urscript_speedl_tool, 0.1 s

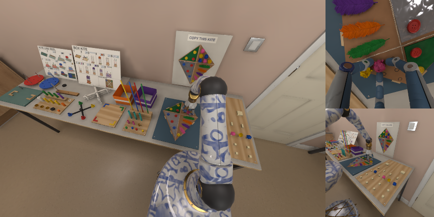R 215 748 526, -1 100 0, -41 0 91, 32, tips 0 -24 146, 21 12 146, -21 12 146. Base. Camera 1520, 0 80 60, 100 0 0

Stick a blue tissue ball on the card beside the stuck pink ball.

speedl(in_tool([-0.005, -0.013, -0.070, 0.00, 0.00, 0.00]), a=5)
rq_move(195)
set_thumb([0.000, 0.000, 0.000])
set_index([0.000, 0.000, 0.000])
set_middle([0.000, 0.000, 0.000])
set_base([0.000, 0.000, 0.00])
